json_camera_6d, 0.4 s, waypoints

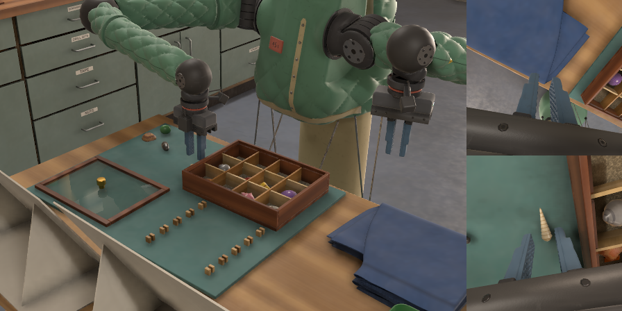R -97 -8 1631, -1 88 48, 75 32 -58, 28. L 327 -15 1269, 0 88 48, -92 -19 35, 16. Base. Camera 822, 0 -88 -48
{"right": {"position": [-0.097, -0.008, 1.631], "rotation": [0.664, -0.353, 0.659, 0.748, 0.322, -0.581], "gripper": 0.028}, "left": {"position": [0.327, -0.015, 1.269], "rotation": [-0.400, 0.437, -0.806, -0.917, -0.194, 0.350], "gripper": 0.016}, "base": [0.000, 0.000, 0.000]}

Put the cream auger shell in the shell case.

{"right": {"position": [-0.103, 0.019, 1.639], "rotation": [0.664, -0.351, 0.660, 0.747, 0.319, -0.583], "gripper": 0.028}, "left": {"position": [0.327, -0.015, 1.269], "rotation": [-0.408, 0.439, -0.800, -0.913, -0.195, 0.359], "gripper": 0.016}, "base": [0.000, 0.000, 0.001]}
